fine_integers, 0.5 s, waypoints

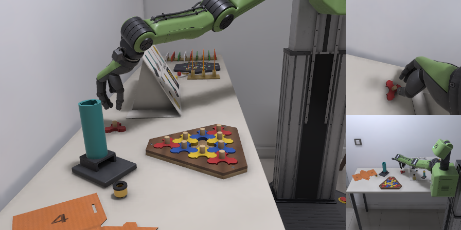R 389 -736 78, -2 2 -100, -46 -89 -1, 23, tips 15 28 125, 24 66 126, 6 66 126, -10 40 66. Base. Camera 1192 -481 344, -93 -10 -35, -9 100 -4
38927,-73582,7802,-30381,7401,360,2258,1524,2837,12461,2369,6600,12588,640,6589,12553,-976,4012,6585,0,0,0

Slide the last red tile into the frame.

38800,-73532,2559,-30558,6197,-32,1623,1534,3138,12448,2369,6206,12538,639,6225,12495,-976,4013,6659,2,0,4
